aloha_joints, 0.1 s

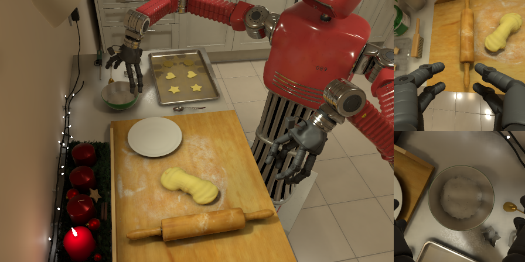R joints 60 90 -45 102 81 -78 120, 493 -580 123, 34 -10 -93, -29 -96 0, 126, tips 18 -94 133, 18 94 133, -18 93 134, -18 -93 134. L joints 84 30 -47 101 61 -98 97, 637 118 249, 53 -24 -81, -69 -69 -24, 46, tips 18 31 147, 18 -31 147, -18 -31 147, -18 31 147. Torso joints 318. Camera 1186 182 899, -60 -35 -72, -55 83 6
[1.474, 0.521, -0.827, 1.762, 1.072, -1.702, 1.687, 0.37, 0.018, 0.031, 0.147, 0.018, -0.031, 0.147, -0.018, -0.031, 0.147, -0.018, 0.031, 0.147, 1.045, 1.566, -0.789, 1.785, 1.411, -1.364, 2.094, 1.00, 0.018, -0.094, 0.133, 0.018, 0.094, 0.133, -0.018, 0.093, 0.134, -0.018, -0.093, 0.134, 0.318]

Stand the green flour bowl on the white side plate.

[1.474, 0.522, -0.826, 1.762, 1.073, -1.702, 1.686, 0.36, 0.018, 0.030, 0.147, 0.018, -0.031, 0.147, -0.018, -0.031, 0.147, -0.018, 0.031, 0.147, 1.004, 1.539, -0.818, 1.745, 1.377, -1.298, 2.093, 1.00, 0.018, -0.094, 0.133, 0.018, 0.094, 0.134, -0.018, 0.094, 0.133, -0.018, -0.094, 0.133, 0.318]
